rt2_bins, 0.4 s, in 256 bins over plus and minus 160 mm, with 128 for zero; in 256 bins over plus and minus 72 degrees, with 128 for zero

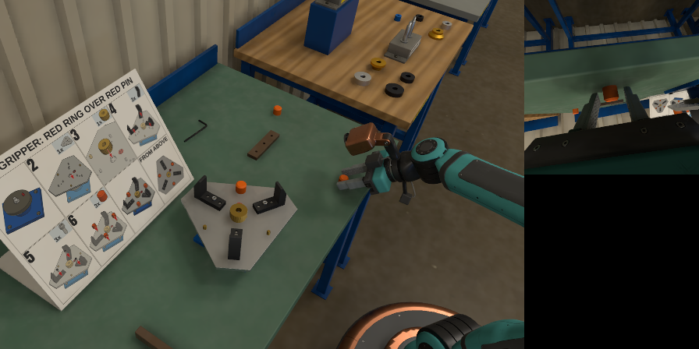R 492 34 19, 65 45 -62, -57 82 0, 42. Base. Camera 4 715 832, 54 -45 -72, -57 -82 8

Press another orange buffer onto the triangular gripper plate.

0 128 127 128 128 128 128 251 128 128 128
